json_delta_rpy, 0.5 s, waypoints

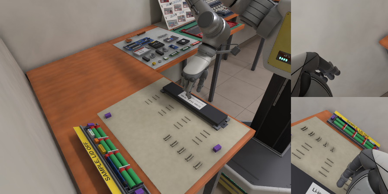R 489 -196 71, 0 0 -100, 100 -1 0, 24, tips 14 22 135, 17 76 135, 7 47 80, -11 44 72. L 623 298 308, 0 0 -100, -100 0 0, 104, tips 9 10 133, 25 -112 135, 6 -113 135, -11 -113 131. Base. Camera 930 139 530, -41 -64 -65, -79 61 -10

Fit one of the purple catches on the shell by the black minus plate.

{"right": {"position": {"x": 51.8, "y": 96.2, "z": 8.5}, "rotation": {"roll": -0.2, "pitch": -0.1, "yaw": -5.2}, "grip": 0.20, "thumb": {"thumb_x": 0.2, "thumb_y": 2.4, "thumb_z": -0.7}, "index": {"index_x": -0.1, "index_y": 0.2, "index_z": 0.0}, "middle": {"middle_x": -0.1, "middle_y": -0.1, "middle_z": -0.7}, "ring": {"ring_x": 0.0, "ring_y": 0.0, "ring_z": 0.1}}, "left": {"position": {"x": 2.0, "y": 1.1, "z": -2.1}, "rotation": {"roll": -0.1, "pitch": 0.1, "yaw": 0.0}}, "base": {"forward": 0.0, "left": -0.1, "turn_left": 0.0}}
